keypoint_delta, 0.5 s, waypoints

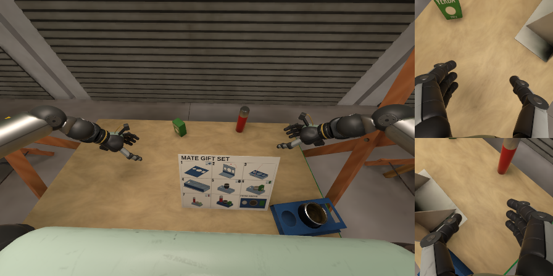R 365 514 393, -43 81 39, 66 -1 75, 84, tips 0 -52 145, 23 50 146, 0 50 147, -23 50 147. L -348 562 368, 39 89 23, 51 0 -86, 100, tips 0 59 145, 23 -58 147, 0 -59 147, -23 -58 147. Base. Head 2 52. Camera 760, 0 79 61, 100 0 0

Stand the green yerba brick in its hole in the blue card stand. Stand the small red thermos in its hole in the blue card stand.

R402480681512508528554510495t500500500i500500500m500500500r500500500 L603514674510500528468499508t500501500i500500500m500500500r500500500 B500500500
